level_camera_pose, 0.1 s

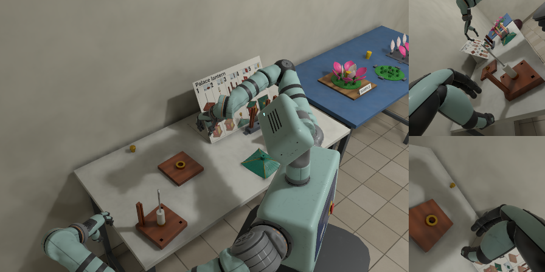R 21 930 1098, 5 100 8, -71 -2 70, 30, tips 13 18 104, 18 61 105, 4 60 105. L -293 988 676, 14 94 31, -38 34 -86, 40, tips 13 -13 104, 18 -65 105, 4 -66 105. Base. Camera 1167, 1 66 75, 100 -2 0
R505733525505600508429498570030t500500500i500500500m500500500 L427747419514594531462534414040t500500500i500500500m500500500 B500500500

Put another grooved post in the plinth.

R514733535512599509448499586030 Li500500499
